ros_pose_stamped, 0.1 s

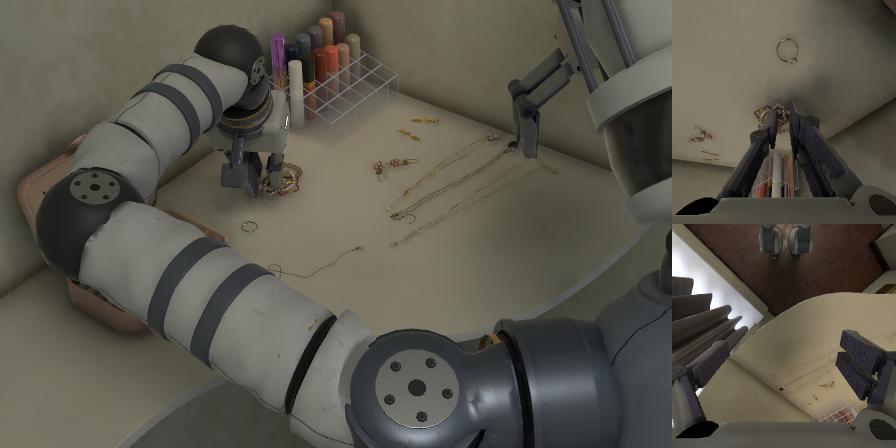R 343 -9 187, 0 0 -100, 0 100 0, 120. L 561 295 25, 41 -12 -90, 29 96 0, 14. Camera -478 330 773, 78 -9 -62, -13 -99 -2
right_pose: {position: {x: 0.3433, y: -0.0093, z: 0.1868}, orientation: {x: 0.000, y: 1.000, z: 0.000, w: 0.001}}
right_gripper: {position: 0.1200}
left_pose: {position: {x: 0.5612, y: 0.2945, z: 0.0253}, orientation: {x: 0.142, y: 0.965, z: -0.030, w: 0.216}}
left_gripper: {position: 0.0140}

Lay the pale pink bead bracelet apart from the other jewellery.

left_pose: {position: {x: 0.5612, y: 0.2946, z: 0.0253}, orientation: {x: 0.142, y: 0.965, z: -0.030, w: 0.216}}
left_gripper: {position: 0.0000}
